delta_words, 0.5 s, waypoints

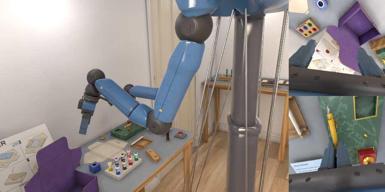R -121 612 1403, 0 100 0, -79 0 62, 9. L -288 408 929, -34 94 -3, 9 0 -100, 94. Base. Camera 697, -2 30 95, 100 7 0

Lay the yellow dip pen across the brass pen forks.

R down 19 close 9 L right 0 B500500500
